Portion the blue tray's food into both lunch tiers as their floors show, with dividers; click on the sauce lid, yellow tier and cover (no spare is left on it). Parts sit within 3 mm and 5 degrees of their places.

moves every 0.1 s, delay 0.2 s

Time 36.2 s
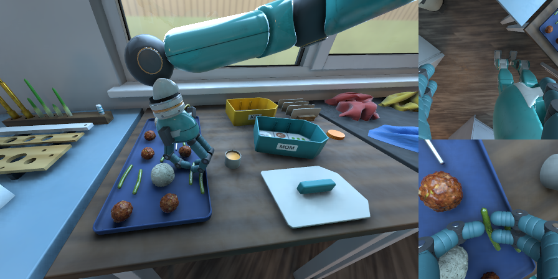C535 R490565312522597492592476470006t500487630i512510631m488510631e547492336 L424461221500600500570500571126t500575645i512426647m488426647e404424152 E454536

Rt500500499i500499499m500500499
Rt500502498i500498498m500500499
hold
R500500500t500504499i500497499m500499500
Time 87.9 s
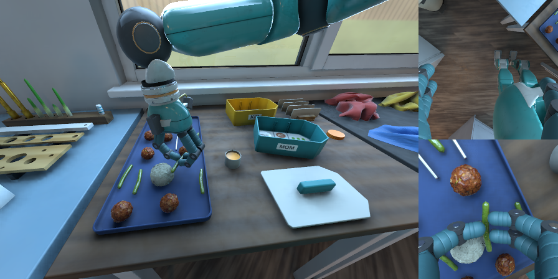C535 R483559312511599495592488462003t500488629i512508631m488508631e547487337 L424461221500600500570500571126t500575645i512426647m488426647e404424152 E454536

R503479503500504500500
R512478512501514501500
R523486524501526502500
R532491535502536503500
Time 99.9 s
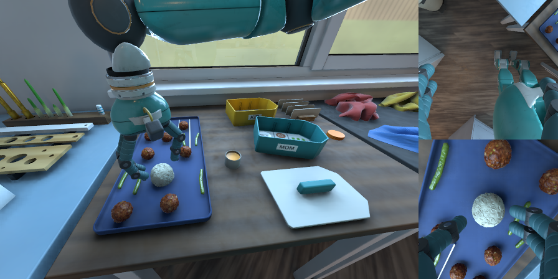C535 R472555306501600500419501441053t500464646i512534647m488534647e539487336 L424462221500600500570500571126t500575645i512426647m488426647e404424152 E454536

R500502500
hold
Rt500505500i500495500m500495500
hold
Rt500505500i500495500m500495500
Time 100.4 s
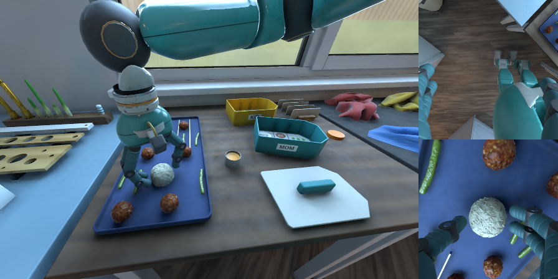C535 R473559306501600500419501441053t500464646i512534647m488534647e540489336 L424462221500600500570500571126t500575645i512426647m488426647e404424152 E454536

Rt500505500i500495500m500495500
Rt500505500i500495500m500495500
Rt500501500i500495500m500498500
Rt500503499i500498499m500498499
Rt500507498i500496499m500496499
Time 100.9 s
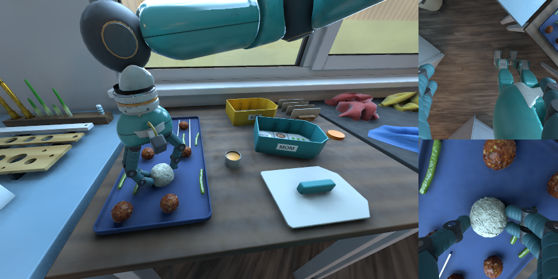C535 R473559306501600500419501441041t500470646i512528647m488528647e540489336 L424462221500600500570500571126t500575645i512426647m488426647e404424152 E454536

Rt500509498m500495499
Ri500494499m500494499
R500498500
R500496500
R500493500
R500490500
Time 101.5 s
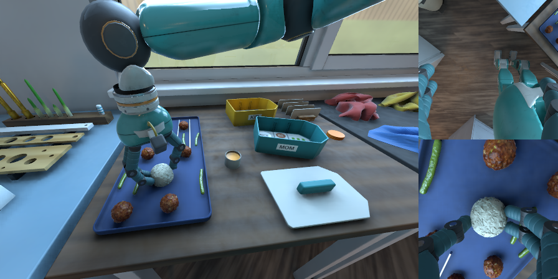C535 R473559306501600500419501441039t500471645i512528647m488527647e540489336 L424462221500600500570500571126t500575645i512426647m488426647e404424152 E454536

R500486500
R500482500
R500484500
R500492500
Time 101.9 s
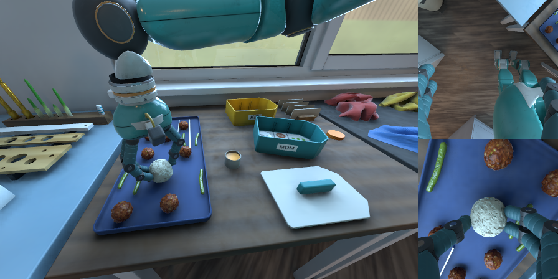C535 R473555306501600500419501441039t500471645i512527647m488527647e540487336 L424462221500600500570500571126t500575645i512426647m488426647e404424152 E454536

hold
hold
R505493506500505500500
R511486515500512500500
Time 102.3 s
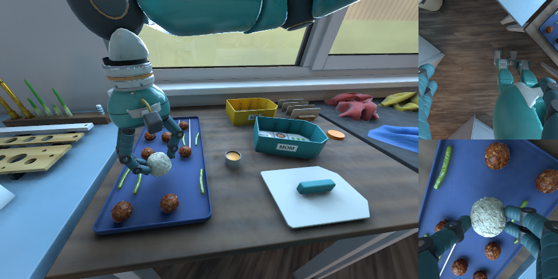C535 R473551306501600500419501441039t500471645i512527647m488527647e540485337 L424462221500600500570500571126t500575645i512426647m488426647e404424152 E454536

R520487527500521500500e527485507
R527492537500529500500
R532495543500534500500
R535495547500536500500
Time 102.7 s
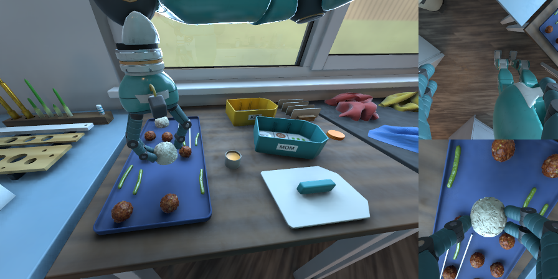C535 R477546312501600500410501457039t500471645i512527647m488527647e546481339 L424462221500600500570500571126t500575645i512426647m488426647e405424152 E454536

R536495548500537500500
R535495548500537500500
R534495548501537500500
R535495548501537500500
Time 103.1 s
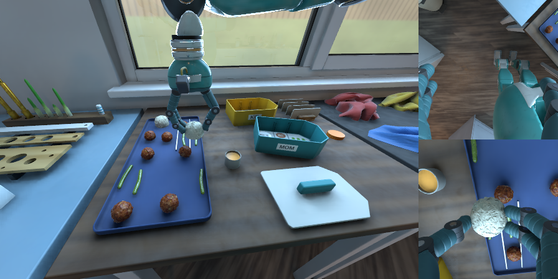C535 R492544332501600499400501509039t500471645i512527647m488527647e566475339 L424461221500600501570500571126t500575645i512426647m488426647e404424152 E454536

R535495548501537500500
R535496549501537500500
R535498549500537499500e515489495
R534499548500536499500e509491497
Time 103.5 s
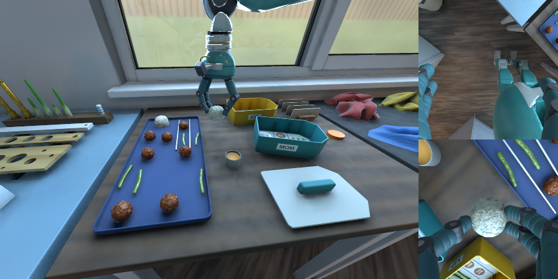C535 R508542353500600500420500560039t500471645i512527647m488527647e579469337 L424461221500600501570500571126t500575645i512426647m488426647e404424152 E454536

R531500544501533500500
R527502537501529500500
R520501528501521500500
R514502518500513499500
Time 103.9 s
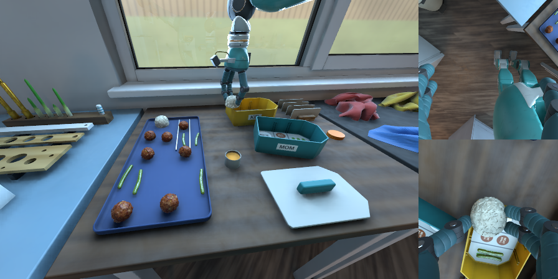C535 R523542374501600499463501593039t500471645i512527647m488527647e584466335 L424462221500600500570500571126t500575645i512426647m488426647e404424152 E454536

R506501509500507500500
hold
R500500500501500500500
hold
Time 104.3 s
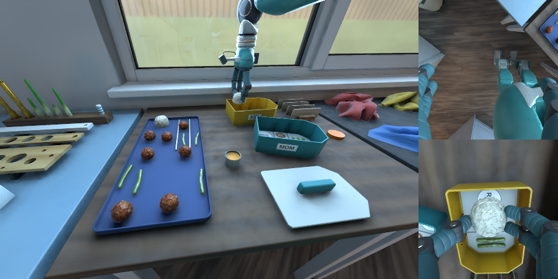C535 R530542383501600499485501599039t500471645i512527647m488527647e584467335 L424461221500600500570500571126t500575645i512426647m488426647e404424152 E454536

R500502499
R500509499
R499518499
R499523499
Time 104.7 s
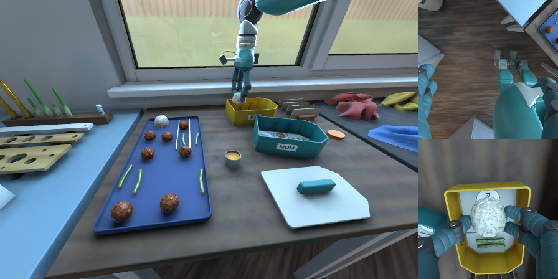C535 R530542383501600500486500599039t500471645i512527647m488527647e584467335 L424461221500600500570500571126t500575645i512426647m488426647e404424152 E454536

R500523500
R500521501
R499519500
R500514500
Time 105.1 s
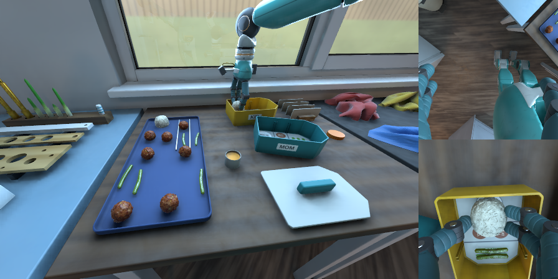C535 R530551382501600500485500599039t500471645i512527647m488527647e583471335 L424461221500600500570500571126t500575645i512426647m488426647e404424152 E454536

R500509500t500505499i500495499m500496499
R500505500t500502500i500498500m500499500
Rt500499500i500501500m500501500
Rt500498500i500502500m500502500
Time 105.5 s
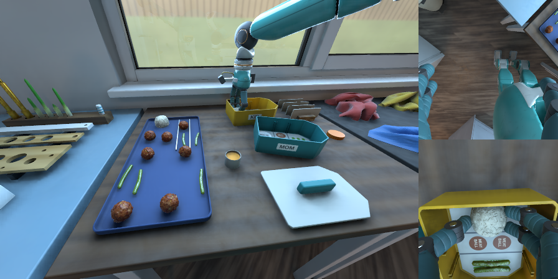C535 R529558382501600500486500599039t500471645i512527647m488527647e582474336 L424461221500600500570500571126t500575645i512426647m488426647e404424152 E454536

Rt500497500i500504500m500504500
Rt500496500i500504500m500504500
hold
Rt500498500
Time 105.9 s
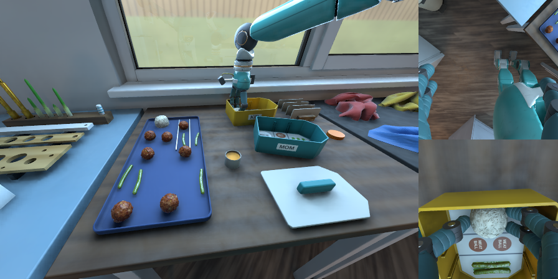C535 R529558382501600500486500599044t500469646i512530647m488529647e582475336 L424462221500600500570500571126t500575645i512426647m488426647e404424152 E454536

hold
hold
R500494500
R500487500
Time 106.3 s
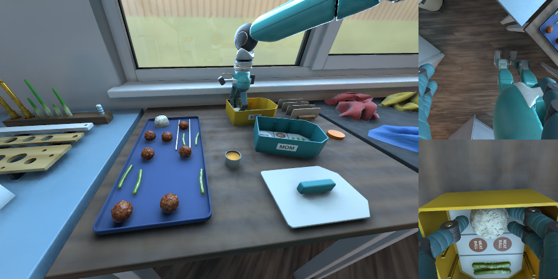C535 R529558382501600500486500599049t500466646i512532647m488532647e582475336 L424461221500600500570500571126t500575645i512426647m488426647e404424152 E454536

R500477500
R500473500
R500478500
R498487498t500504500i500495500m500496500
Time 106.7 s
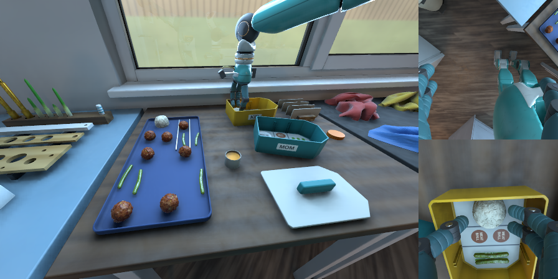C535 R529551382501600500486500599049t500466646i512532647m488532647e583472335 L424461221500600500570500571126t500575645i512426647m488426647e404424152 E454536

R486491488t500505500m500495500
R473492476t500502500i500498500m500499500e493496503
R463495467500501500500t500505499i500496499m500496499e488499504
R458498463t500502500i500498500m500498500e483504505
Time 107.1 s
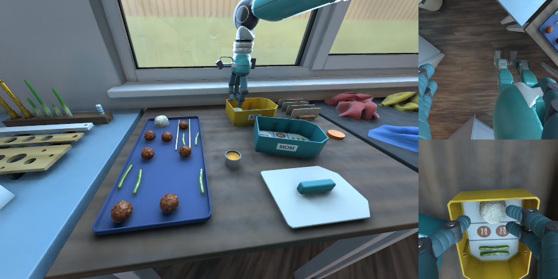C535 R525545379501600500485500599042t500470646i512529647m488529647e583469335 L424461221500600500570500571126t500575645i512426647m488426647e404424152 E454536

R456499462t500505499i500496499m500496499
R456501462t500500501i500499500m500499500
R457500462500501500500t500499500i500501500
R457500461i500501500
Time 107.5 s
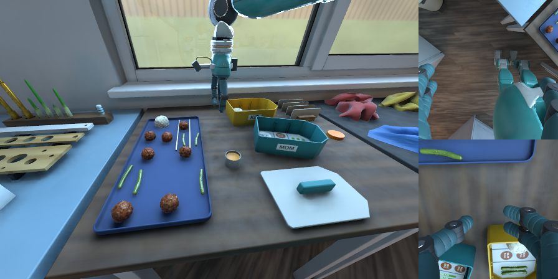C535 R507544363501600500487500599036t500473645i512526646m488527646e577470337 L424462221500600500570500571126t500575645i512426647m488426647e404424152 E454536

R456500462t500499500
R456500462500501499500
R456500462e458509501
R456500463e457507498
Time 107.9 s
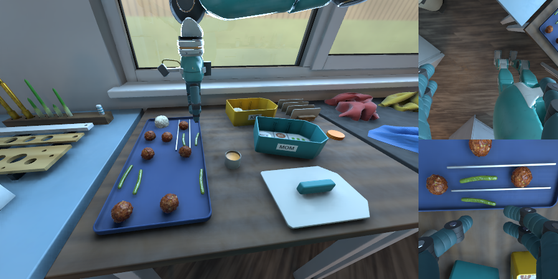C535 R488544346501600500488500599038t500472645i512527646m488527646e563476339 L424462221500600500570500571126t500575645i512426647m488426647e404424152 E454536

R458500463
R461499466
R470501473500501500500
R479500482
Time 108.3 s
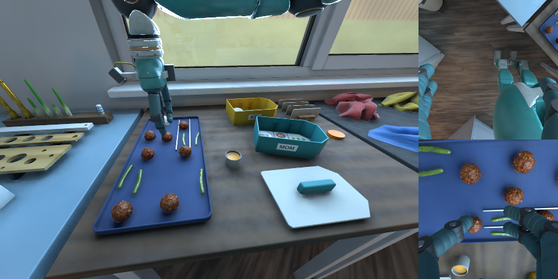C535 R469544330501600500489500599038t500472645i512527646m488527646e544480339 L424461221500600501570500571126t500575645i512426647m488426647e404424152 E454536

R490500492
R497500498
hold
hold
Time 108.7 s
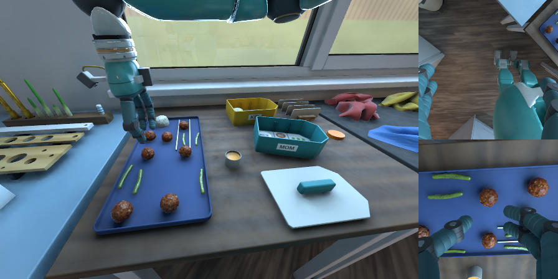C535 R461544324501600500490500599038t500472645i512527646m488527646e534482336 L424461221500600500570500571126t500575645i512426647m488426647e404424152 E454536

R496513499500500501500
R493527498500499501500
R494533498500499501500
R496530500
R498522500
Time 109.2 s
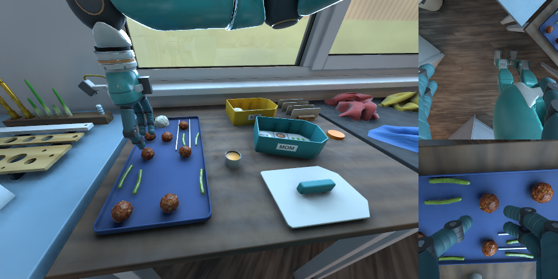C535 R459550323501600500489500599038t500472645i512527646m488527646e532485335 L424462221500600500570500571126t500575645i512426647m488426647e404424152 E454536

R500514500
R500507500
hold
R500500500
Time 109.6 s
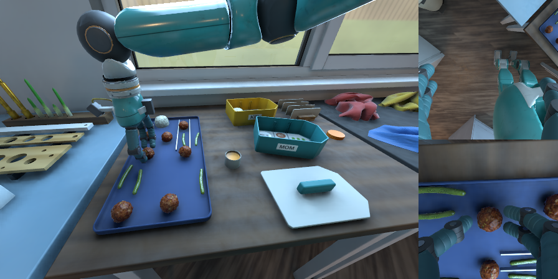C535 R458560323500600500489500599038t500472645i512527646m488527646e531490333 L424461221500600500570500571126t500575645i512426647m488426647e404424152 E454536

Rt500504500i500496500m500497500
Rt500505500m500496500
Rt500505500i500496500
Rt500505500i500496500m500496500
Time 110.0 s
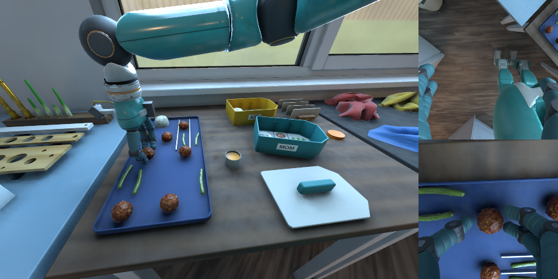C535 R459561323500600500489500599035t500473645i512525646m488526646e532491333 L424461221500600500570500571126t500575645i512426647m488426647e404424152 E454536

Rt500505500i500496500m500496500
Rt500505500i500496500m500496500
Rt500499500i500496500m500501500
Rt500503499i500499500m500499500
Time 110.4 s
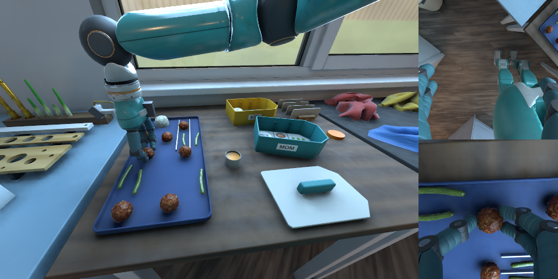C535 R459561323500600500489500599027t500478646i512521646m488522646e532491333 L424461221500600500570500571126t500575645i512426647m488426647e404424152 E454536

Rt500505498i500498499m500497499
R500496500t500505498i500499499m500498499e500495502
R500491500t500504499i500498499m500497499e500492503
R500485500
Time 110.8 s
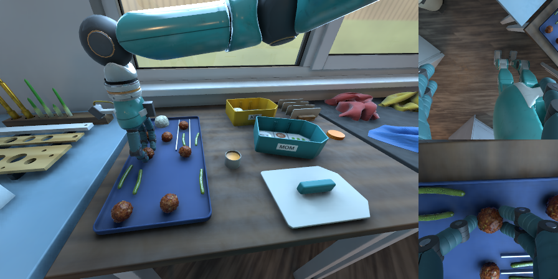C535 R459561323500600500489500599025t500479645i512521647m488522646e532491333 L424461221500600500570500571126t500575645i512426647m488426647e404424152 E454536

R500481499
R500486500
hold
hold
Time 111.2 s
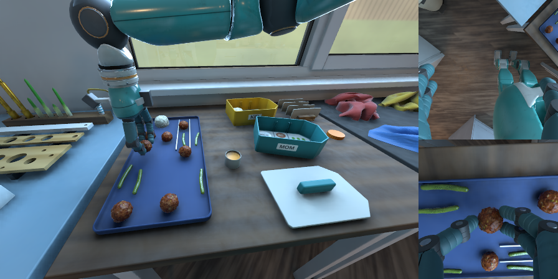C535 R458554323500600500489500599025t500480645i512521646m488522646e532487334 L424461221500600500570500571126t500575645i512426647m488426647e404424152 E454536

hold
R504491503500503500500
R510483508500507500500
R522484518500515500500
R534491527500523500500
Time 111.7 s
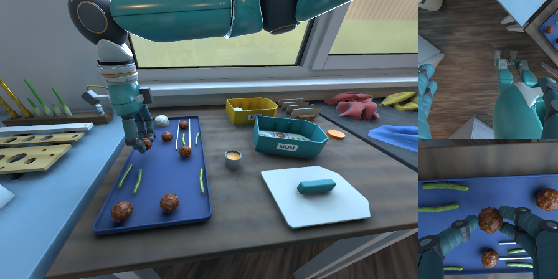C535 R459552323500600500490500600024t500480645i512521646m488521646e533486335 L424461221500600500570500571126t500575645i512426647m488426647e404424152 E454536

R542494533499528500500
R545495536499529500500
R546495537500530500500e545486504
R546495537500531500500
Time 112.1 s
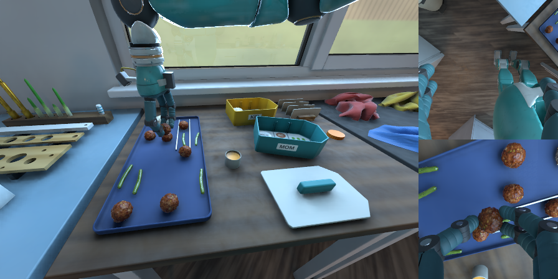C535 R473547334500600500521500598024t500480645i512521646m488521646e547482339 L424461221500600500570500571126t500575645i512426647m488426647e404424152 E454536

R546495537500531499500
R545496537500530499500
R545495537500530500500
R546496537500530500500
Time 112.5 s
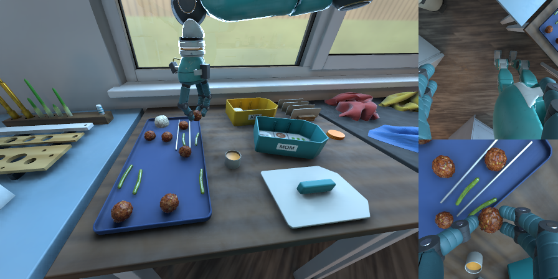C535 R493545350500600500563500578024t500480645i512521646m488521646e566477339 L424461221500600501570500571126t500575645i512426647m488426647e404424152 E454536

R546497537500531499500
R545498537500530500500
R545499538501530500500
R546500537501530499500e516489494
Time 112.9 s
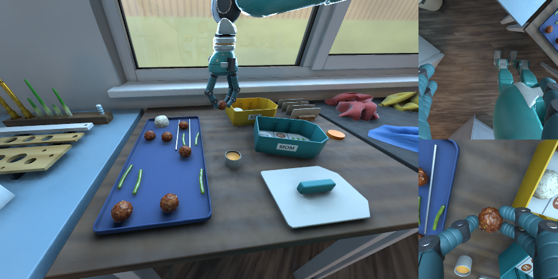C535 R513543366500600500591500542024t500480645i512521646m488521646e580471337 L424461221500600501570500571126t500575645i512426647m488426647e404424152 E454536

R542500534500528500500e511491496
R537500531500525500500
R528502523500519499500
R519502516501512500500
